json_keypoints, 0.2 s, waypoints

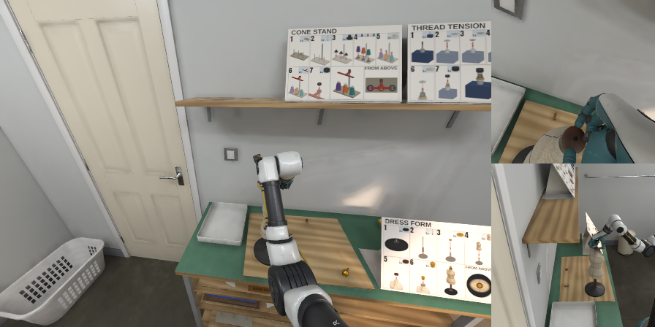R 615 -228 377, 8 17 -98, 87 -50 -2, 17, tips 17 24 107, 17 70 107, 6 44 68, -10 42 60, -21 40 54. Base. Camera 83 -19 789, 88 -15 -44, -17 -99 0
{"arm": {"points": [604.9, -248.8, 494.6, 598.6, -218.5, 377.1, 631.0, -237.3, 376.5], "thumb": [16.5, 24.3, 106.6], "index": [17.0, 69.7, 107.1], "middle": [6.2, 43.9, 67.7], "ring": [-9.6, 41.5, 60.0], "little": [-21.5, 40.2, 54.2]}, "base": [0.0, 0.0, 0.000]}

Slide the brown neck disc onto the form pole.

{"arm": {"points": [605.3, -248.7, 484.7, 600.4, -219.3, 367.3, 630.2, -236.5, 366.7], "thumb": [16.6, 26.2, 105.6], "index": [16.9, 67.8, 106.4], "middle": [6.2, 43.9, 67.8], "ring": [-9.6, 41.6, 60.1], "little": [-21.1, 40.6, 53.5]}, "base": [-0.1, -0.1, 0.000]}
